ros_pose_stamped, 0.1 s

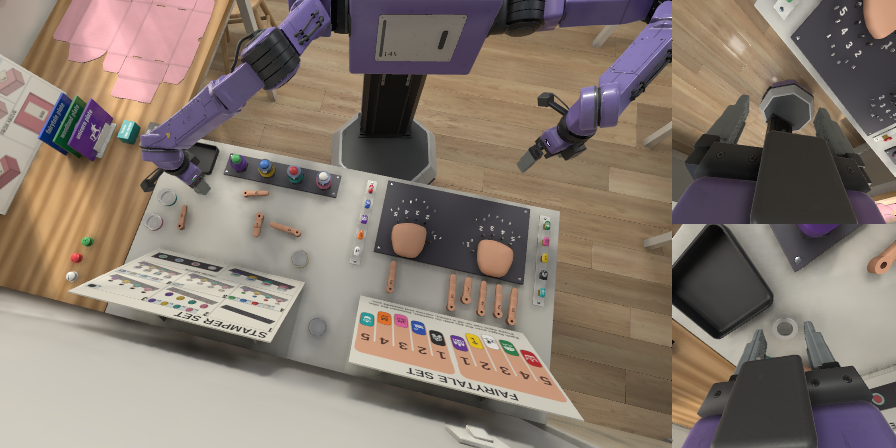R 433 -589 38, -1 0 -100, 55 83 0, 55. L 400 308 165, 0 0 -100, 41 -91 0, 94. Base. Camera 826 -157 984, -29 -3 -96, -3 100 -3
right_pose: {position: {x: 0.4328, y: -0.5888, z: 0.0375}, orientation: {x: -0.290, y: -0.957, z: 0.000, w: 0.004}}
right_gripper: {position: 0.0550}
left_pose: {position: {x: 0.4000, y: 0.3084, z: 0.1652}, orientation: {x: 0.978, y: 0.208, z: 0.001, w: 0.000}}
left_gripper: {position: 0.0940}
base: {forward: 0.0000, left: 0.0000, turn_left: 0.000}

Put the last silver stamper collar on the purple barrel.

right_pose: {position: {x: 0.4336, y: -0.5895, z: 0.0259}, orientation: {x: -0.291, y: -0.957, z: 0.000, w: 0.004}}
left_pose: {position: {x: 0.3998, y: 0.3083, z: 0.1653}, orientation: {x: 0.978, y: 0.208, z: 0.001, w: 0.000}}
base: {forward: -0.0001, left: 0.0000, turn_left: 0.000}
